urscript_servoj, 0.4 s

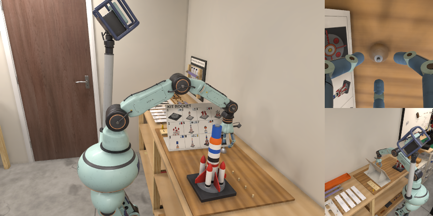R joints 0 52 64 0 59 117, 638 2 933, 0 0 -100, -46 -89 0, 54, tips 0 -35 147, 30 18 147, -31 18 147. Torso joints 310. Base. Camera -27 -1071 1595, 22 91 -34, 97 -23 2
servoj([-0.0016, 0.9057, 1.1182, 0.0051, 1.0276, 2.0426])
rq_move(158)
set_thumb([0.000, -0.035, 0.147])
set_index([0.030, 0.018, 0.147])
set_middle([-0.031, 0.018, 0.147])
set_torso([0.310])
set_base([0.000, 0.000, 0.0000])

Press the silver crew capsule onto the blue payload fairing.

servoj([-0.0027, 0.9598, 1.1142, 0.0051, 0.9776, 2.0436])
rq_move(162)
set_thumb([0.000, -0.034, 0.147])
set_index([0.028, 0.017, 0.146])
set_middle([-0.029, 0.017, 0.146])
